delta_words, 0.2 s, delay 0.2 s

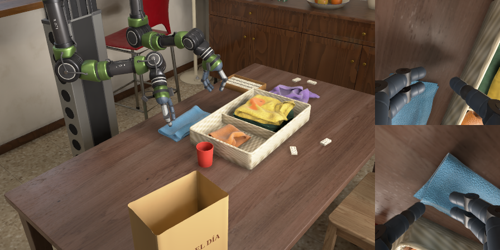R -102 791 1381, 22 97 -6, 3 6 100, 32, tips 0 -25 145, 12 24 146, -12 24 147. L 95 750 1582, 14 99 -1, 88 -13 -47, 32, tips 0 25 146, 12 -24 146, -12 -24 147. Base. Camera 864, -2 51 86, 100 4 0

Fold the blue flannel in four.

R down 9 away 2 tipaway 5 cw 18 tipleft 4t500499500i500500500m500500500 L right 9 up 18 away 23 ccw 5 tipleft 4 open 1t500500500i500500500m500500500 B500500500
